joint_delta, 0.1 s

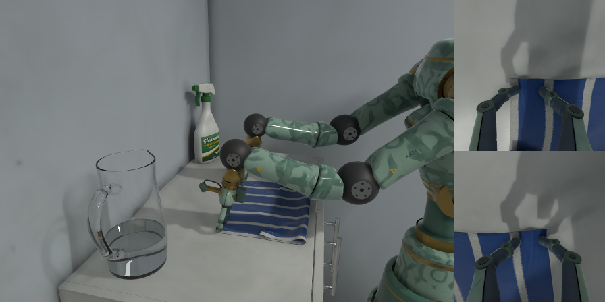R joints 55 -15 -12 49 -3 -91 108, 528 -11 10, 19 0 -98, 1 -100 0, 21, tips 0 -16 96, 0 15 96. L joints 48 8 2 64 5 -97 85, 522 233 10, 18 0 -98, 2 -100 0, 21, tips 0 16 96, 0 -16 96. Torso joints 380. Camera 331 870 415, 26 -91 -33, -96 -27 -1

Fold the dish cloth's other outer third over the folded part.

R503498500491499505502492t500504500i500497500 L501499499494499503501482t500495500i500503501
